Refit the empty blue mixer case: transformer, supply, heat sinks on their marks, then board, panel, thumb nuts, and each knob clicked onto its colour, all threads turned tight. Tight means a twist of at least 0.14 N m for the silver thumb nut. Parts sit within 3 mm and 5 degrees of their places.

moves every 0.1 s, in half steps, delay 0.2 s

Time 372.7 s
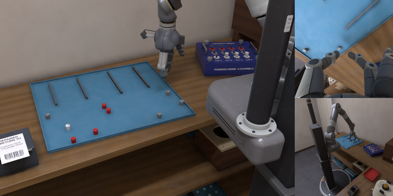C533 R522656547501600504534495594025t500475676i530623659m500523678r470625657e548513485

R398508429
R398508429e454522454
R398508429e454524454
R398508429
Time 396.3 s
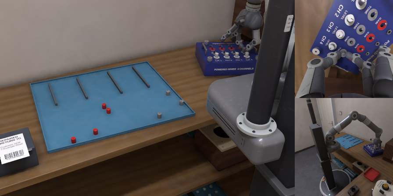C533 R617659611497600504441495581010t500480675i530608670m500514676r470594676e601534529

Rt500497500m500502500
R502494499t500496500m500503500
R502486499t500500499i500501499m500500499r500502499
R501478497t500501500i500505496m500501500r500510495
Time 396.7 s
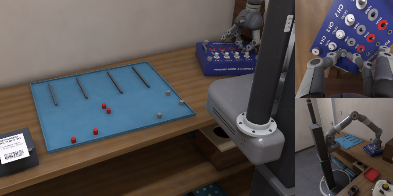C533 R617660611497600504441495581015t500478676i530608670m500516677r470594676e601535529

R501478497t500501500i500507495m500502501r500520489
R500486500i500515489m500503501r500520488
Rt500499500m500503501r500518488
Ri500507494r500511492
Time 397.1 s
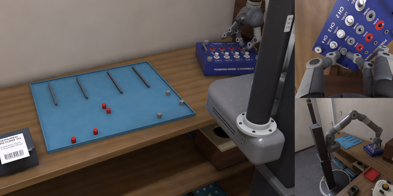C533 R617656611497600504441495581017t500478675i530608670m500518677r470604671e600532527

Rt500503501i500507493m500497501r500508493
hold
Rt500504500m500495500
Rt500506500m500494500
